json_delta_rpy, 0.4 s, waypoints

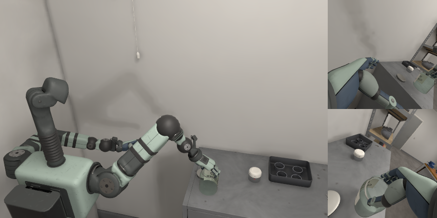R 406 -537 150, 30 -7 -95, -24 -97 0, 64, tips 13 3 105, 17 80 107, 3 78 105, -11 77 102. L 482 -176 143, -28 -92 -26, -96 29 0, 81, tips 13 26 94, 18 -105 95, 3 -105 96, -11 -105 93. Camera -638 -660 1142, 81 26 -53, 28 -96 -5

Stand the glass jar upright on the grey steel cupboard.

{"right": {"position": {"x": -11.1, "y": -90.7, "z": 1.0}, "rotation": {"roll": 0.1, "pitch": -0.4, "yaw": 0.0}, "grip": 0.61, "thumb": {"thumb_x": 2.1, "thumb_y": 39.0, "thumb_z": -8.0}, "index": {"index_x": -0.7, "index_y": -17.6, "index_z": 1.6}, "middle": {"middle_x": 1.8, "middle_y": -13.0, "middle_z": -2.0}, "ring": {"ring_x": 0.0, "ring_y": -0.2, "ring_z": 0.0}}, "left": {"position": {"x": 0.1, "y": -0.4, "z": 0.2}, "rotation": {"roll": 0.0, "pitch": 0.0, "yaw": -0.1}, "thumb": {"thumb_x": -0.1, "thumb_y": -0.1, "thumb_z": 0.0}, "index": {"index_x": 0.1, "index_y": 0.0, "index_z": 0.0}, "middle": {"middle_x": -0.2, "middle_y": -0.1, "middle_z": 0.2}, "ring": {"ring_x": -0.2, "ring_y": 0.1, "ring_z": -0.3}}}
